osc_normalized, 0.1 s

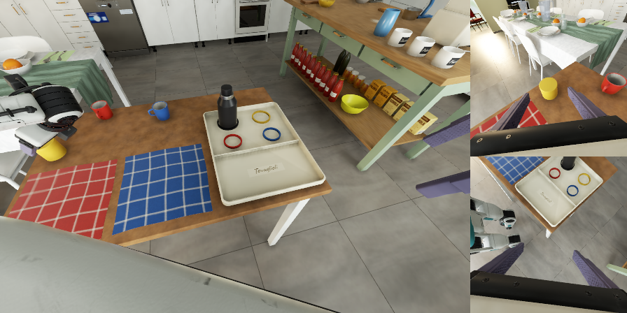R 413 -276 226, 12 28 -95, 92 -39 0, 128. L 363 647 102, 4 78 -62, 100 -5 0, 100. Base. Head 14 52. Camera 143 19 480, 60 15 -78, 25 -97 0

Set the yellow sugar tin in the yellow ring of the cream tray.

[0.000, 0.000, 0.000, 0.000, 0.000, 0.000, -0.99, 0.002, 0.005, -0.003, 0.000, 0.000, 0.000, -0.56, 0.000, 0.000, 0.000, 0.000, 0.000]
